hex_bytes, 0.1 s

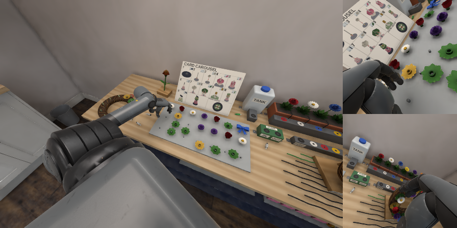R 552 230 35, 0 100 0, 71 0 71, 96, tips 17 -13 122, 29 106 123, 6 107 125, -18 107 121. L -50 573 489, 0 100 0, -84 0 -54, 62, tips 17 -7 123, 27 -86 125, 6 -86 125, -13 -40 67. Base. Head 45 50. Camera 649, 0 76 64, 100 0 0

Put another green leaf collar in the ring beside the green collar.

8008008008008008000008008008008008008008008008008008008008E17798217FE7FB8A1581800800800800800800800800800800800800800800800800800
